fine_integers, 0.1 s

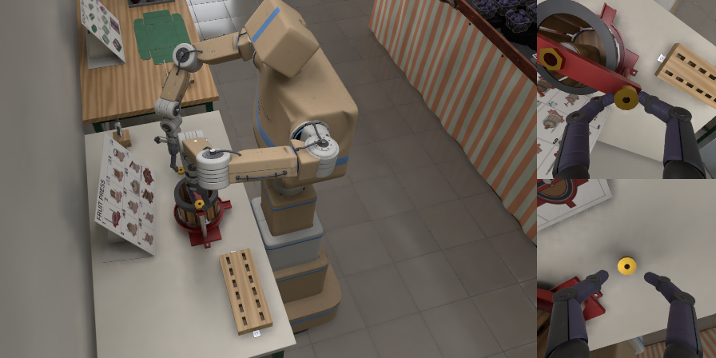R 393 -288 63, 0 1 -100, -50 -86 -1, 52, tips 0 -35 146, 0 34 146. L 359 73 230, 0 0 -100, -50 87 0, 29, tips 0 23 145, 0 -23 146. Base. Camera 419 1066 1537, -19 -61 -77, -96 28 1
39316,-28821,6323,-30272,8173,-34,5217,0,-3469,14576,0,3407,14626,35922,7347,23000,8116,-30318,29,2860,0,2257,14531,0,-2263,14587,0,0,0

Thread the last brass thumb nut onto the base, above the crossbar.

39208,-28903,4788,-30375,8197,78,3403,0,-2876,14526,0,2435,14477,35916,7325,22950,8118,-30316,15,1361,0,255,13685,0,761,13245,1,0,2
